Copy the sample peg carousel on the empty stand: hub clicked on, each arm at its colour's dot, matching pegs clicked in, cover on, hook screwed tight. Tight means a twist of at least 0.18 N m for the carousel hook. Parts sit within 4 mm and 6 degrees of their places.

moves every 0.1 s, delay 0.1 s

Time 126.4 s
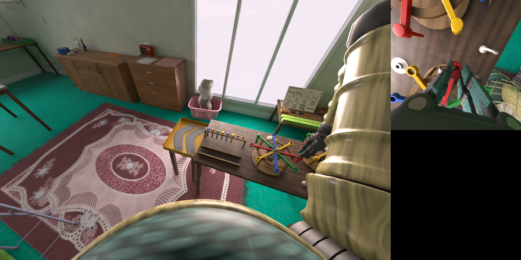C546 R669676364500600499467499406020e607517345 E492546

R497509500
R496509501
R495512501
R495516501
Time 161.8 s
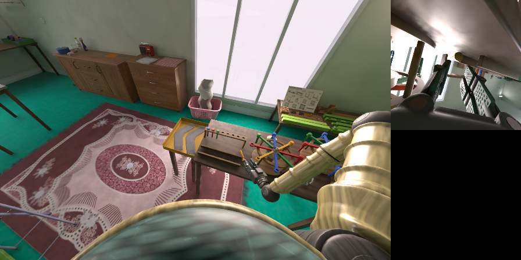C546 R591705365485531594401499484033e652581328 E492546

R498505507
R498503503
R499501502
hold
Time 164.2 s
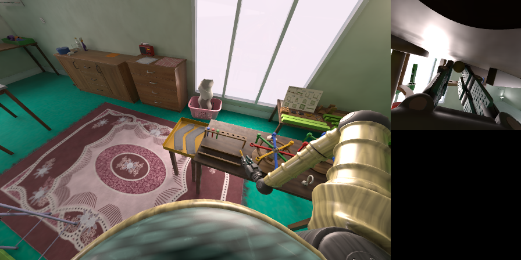C546 R589710376486531594401499485022e647584334 E492546

R502493493
R502490488
R501488485e509487491
R502488483
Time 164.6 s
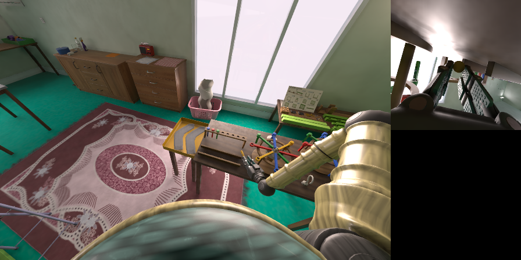C546 R590707372486532594401499485022e649582331 E492546

R500488484
R494490487
R486491490
R480493493
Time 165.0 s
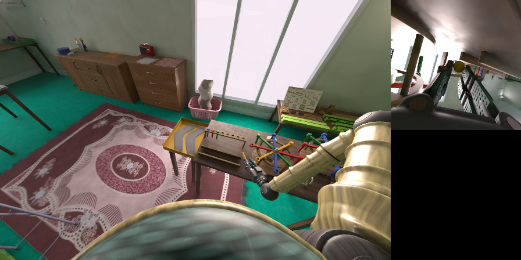C546 R589702366486532594401499485022e652580328 E492546

R479494496
R481495497
R485496498
R492498498
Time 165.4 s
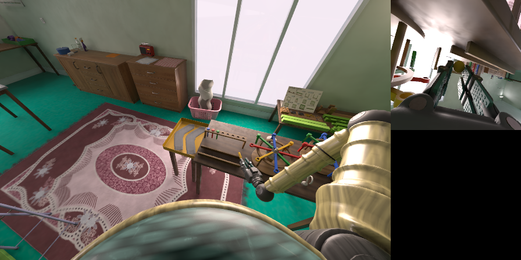C546 R581700364486531594401499485022e650581330 E492546

hold
hold
hold
R500495503495500496500
R500489506489501492500
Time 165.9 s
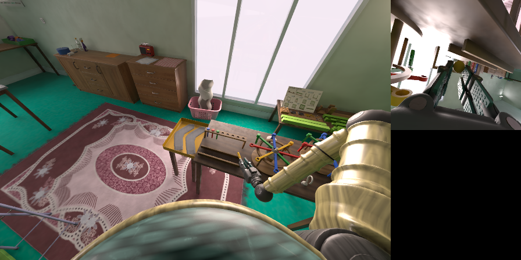C546 R580699363486531594401499485022e649581331 E492546

R501484507484502489500e505455491
R502482507482502488500e510453483
R502481507482501488500e508453483
R502480507481501488500e500453488
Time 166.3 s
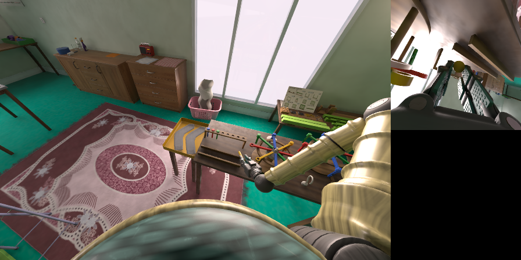C546 R580694366492548587401509486022e652565327 E492546

R501479509479501487500e491448495
R501478509478501486500e479443504
R501478508478501486500e469440510
R502478507478500487500e461439512
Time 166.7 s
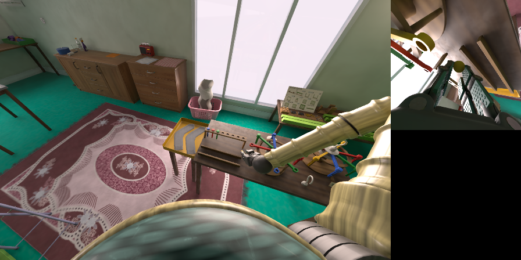C546 R581684370505574567405524481022e649544325 E492546

R502478507478500488500e455439512
R503478505479498489500e454443509
R504478503479496490500e457448504
R505478501479495492500e460453501
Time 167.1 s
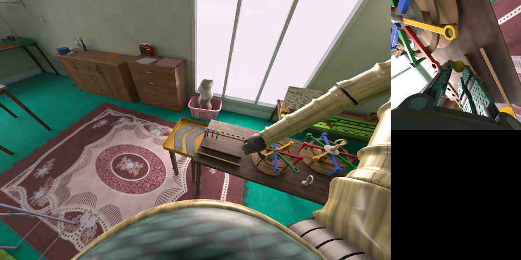C546 R583674372518589541410532470022e632521330 E492546

R506479499479494494500e460456499
R508480497480492496500e464460495
R509479495480491498500e476468490
R510479493481490500500
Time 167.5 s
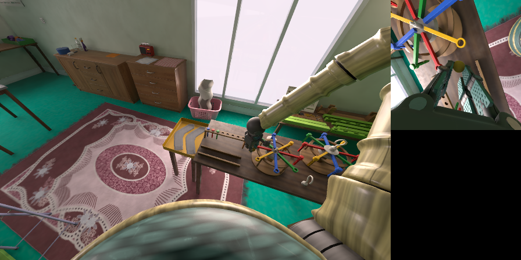C546 R586665372524596515417528452022e617504329 E492546

R512479490481488503500
R514481488481487505500
R515487489481487506500
R514494490481488507500
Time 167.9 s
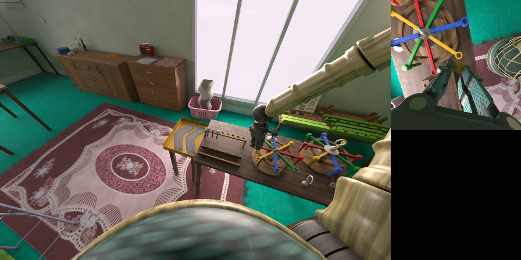C546 R590655368519598493427510433022e624500321 E492546

R510504494487492505500
R506512499
R503511500
R500506500
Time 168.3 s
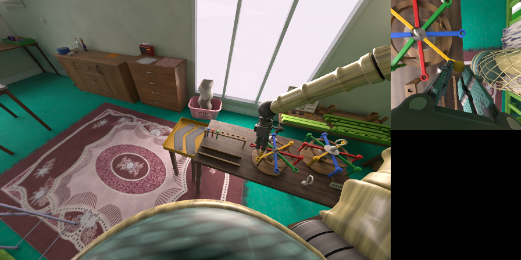C546 R595656365514596477436492424022e634508318 E492546

R499503499
R500503499
hold
hold
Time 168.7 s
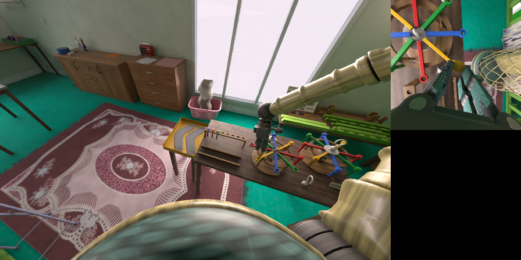C546 R595657365515596477436492424022e634509319 E492546

R499501500
hold
hold
hold
